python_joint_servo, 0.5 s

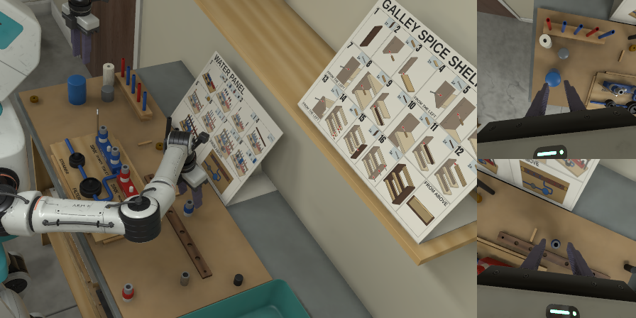R joints 102 37 -105 89 -90 71 -142, 572 -174 93, 25 6 -97, 26 -96 0, 56. L joints 110 67 -93 91 98 -106 43, 451 413 204, 0 0 -100, 30 -95 0, 40. Torso joints 366. Base. Camera -77 -1211 1452, 44 57 -69, 87 -48 15
right.servo_j([1.776, 0.638, -1.827, 1.562, -1.564, 1.237, -2.479])
right.gripper.move(0.056)
left.servo_j([1.926, 1.162, -1.621, 1.585, 1.719, -1.847, 0.746])
left.gripper.move(0.040)
torso.move(0.366)
base.move(0.000, 0.000, 0.000)

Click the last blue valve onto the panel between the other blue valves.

right.servo_j([1.697, 0.628, -1.856, 1.553, -1.628, 1.163, -2.459])
